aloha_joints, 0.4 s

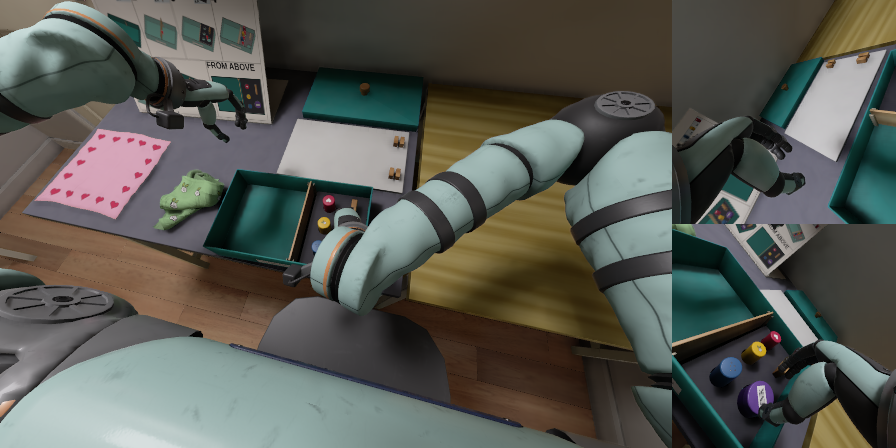R joints 98 19 -85 133 96 -132 170, 312 53 83, 0 0 -100, 98 19 0, 46, tips 13 10 105, 18 69 105, 3 69 105. L joints 31 98 -13 128 100 -67 48, 458 308 172, 0 1 -100, -94 35 1, 29, tips 13 -18 104, 18 -60 105, 4 -60 105. Torso joints 178. Base. Head 13 54. Camera 167 19 490, 38 13 -91, 22 -97 -5
[0.550, 1.704, -0.225, 2.233, 1.740, -1.162, 0.842, 0.36, 0.013, -0.018, 0.104, 0.018, -0.060, 0.105, 0.004, -0.060, 0.105, 1.707, 0.329, -1.482, 2.319, 1.674, -2.304, 2.962, 0.57, 0.013, 0.010, 0.105, 0.018, 0.069, 0.105, 0.003, 0.069, 0.105, 0.178, 0.000, 0.000, 0.000, 0.227, 0.948]

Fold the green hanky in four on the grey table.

[0.586, 1.681, -0.248, 2.237, 1.734, -1.193, 0.871, 0.37, 0.013, -0.018, 0.104, 0.018, -0.060, 0.105, 0.004, -0.060, 0.105, 1.510, 0.527, -1.148, 2.242, 1.651, -2.148, 2.239, 0.57, 0.013, 0.010, 0.105, 0.018, 0.069, 0.105, 0.003, 0.069, 0.105, 0.177, 0.000, 0.000, 0.000, 0.227, 0.948]
